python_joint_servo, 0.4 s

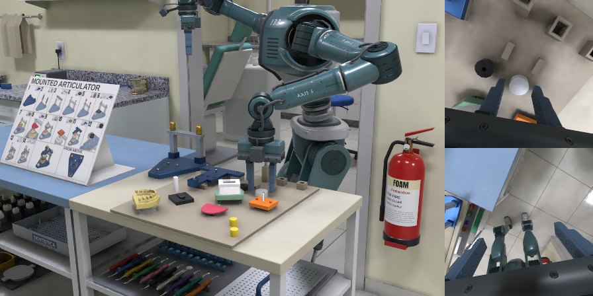R joints 116 37 -92 106 -66 97 -109, 398 -124 1191, 0 0 -100, 0 -100 0, 110. L joints 104 113 -127 118 73 -72 -105, 232 492 892, -1 0 -100, -91 42 1, 44. Torso joints 463. Base. Camera 416 1707 1332, -7 -96 -26, -100 8 -2
right.servo_j([2.030, 0.640, -1.601, 1.857, -1.146, 1.699, -1.903])
right.gripper.move(0.110)
left.servo_j([1.821, 1.968, -2.225, 2.062, 1.271, -1.258, -1.835])
left.gripper.move(0.044)
torso.move(0.463)
base.move(0.000, 0.000, 0.000)

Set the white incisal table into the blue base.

right.servo_j([2.029, 0.640, -1.601, 1.857, -1.147, 1.698, -1.903])
left.servo_j([1.787, 1.947, -2.235, 2.049, 1.267, -1.207, -1.818])
